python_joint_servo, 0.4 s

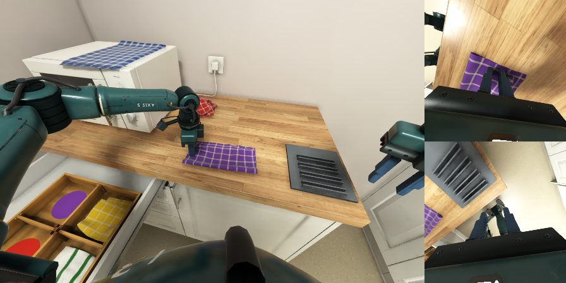R joints 135 75 -122 124 -75 94 -103, 346 -323 303, 0 0 -100, -52 -86 0, 35. L joints 93 31 -103 88 -88 78 -25, 509 142 165, 2 1 -100, 99 15 2, 15. Torso joints 408. Base. Head 8 42. Camera 112 12 583, 74 10 -67, 14 -99 0
right.servo_j([2.354, 1.312, -2.123, 2.161, -1.305, 1.646, -1.793])
right.gripper.move(0.035)
left.servo_j([1.619, 0.547, -1.801, 1.533, -1.539, 1.364, -0.441])
left.gripper.move(0.015)
torso.move(0.408)
base.move(0.000, 0.000, 0.000)
head.move(0.141, 0.735)

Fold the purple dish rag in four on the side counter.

right.servo_j([2.353, 1.311, -2.123, 2.159, -1.304, 1.646, -1.794])
left.servo_j([1.612, 0.532, -1.799, 1.491, -1.536, 1.363, -0.468])
left.gripper.move(0.036)
head.move(0.144, 0.733)
